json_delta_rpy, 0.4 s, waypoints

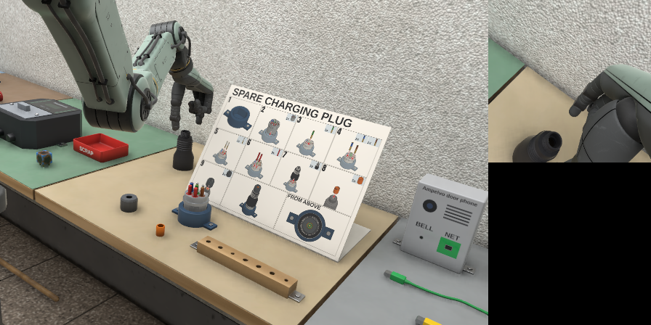R 766 207 138, -1 0 -100, 99 -17 -1, 50, tips 20 9 149, 20 103 150, 7 52 89, -13 48 79. Camera -284 -412 504, 86 36 -36, 42 -90 12

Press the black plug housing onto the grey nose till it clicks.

{"arm": {"position": {"x": 0.8, "y": 2.9, "z": -30.6}, "rotation": {"roll": 0.0, "pitch": -0.5, "yaw": 0.0}, "grip": 0.37, "thumb": {"thumb_x": 0.0, "thumb_y": 6.0, "thumb_z": 0.0}, "index": {"index_x": 0.0, "index_y": -3.0, "index_z": 0.0}, "middle": {"middle_x": -0.1, "middle_y": 0.7, "middle_z": -0.4}, "ring": {"ring_x": -0.1, "ring_y": 0.5, "ring_z": -0.4}}}
